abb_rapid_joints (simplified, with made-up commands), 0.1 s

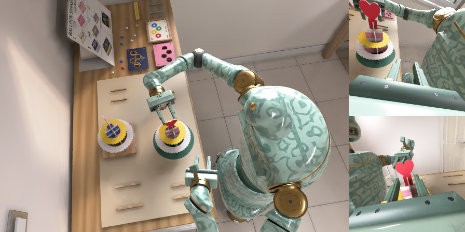R joints 68 57 -44 103 -46 81 -96, 478 -151 174, -22 97 1, 97 22 -1, 38. L joints 88 47 -54 127 -77 73 -45, 375 34 166, -28 -82 -49, -96 26 11, 33. Torso joints 176. Base. Camera 499 306 1128, -4 -44 -90, -99 16 -3
T_ROB_R: MoveAbsJ [67.7,57.3,-43.6,103.5,-46.0,80.7,-95.9], v10, fine, tool0;
T_ROB_R: g_MoveTo 37.9;
T_ROB_L: MoveAbsJ [88.3,46.7,-54.3,127.3,-76.6,73.5,-45.4], v10, fine, tool0;
T_ROB_L: g_MoveTo 33.1;
Set_torso [175.9];
Set_base [0.0,0.0,0.0];

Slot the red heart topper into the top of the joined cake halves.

T_ROB_R: MoveAbsJ [68.6,60.6,-41.5,99.9,-45.6,88.1,-98.5], v200, fine, tool0;
Set_base [0.2,-0.1,0.0];
